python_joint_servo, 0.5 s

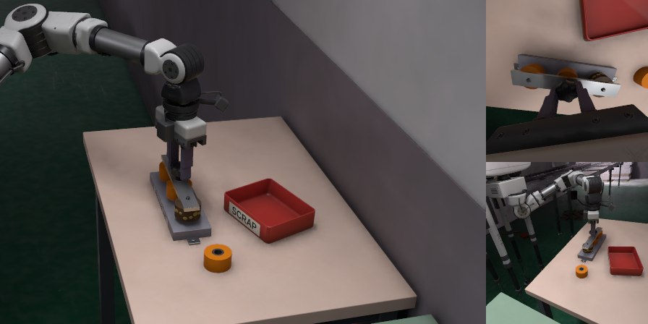R joints -51 110 85 103 69 90 -72, 721 -31 90, 0 0 -100, 31 -95 0, 33. Torso joints 541. Camera 330 -1386 882, 32 82 -48, 94 -33 5
arm.servo_j([-0.886, 1.927, 1.481, 1.798, 1.201, 1.577, -1.248])
arm.gripper.move(0.033)
torso.move(0.541)

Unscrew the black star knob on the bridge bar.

arm.servo_j([-0.890, 1.927, 1.474, 1.802, 1.206, 1.571, -2.343])
arm.gripper.move(0.000)
torso.move(0.542)
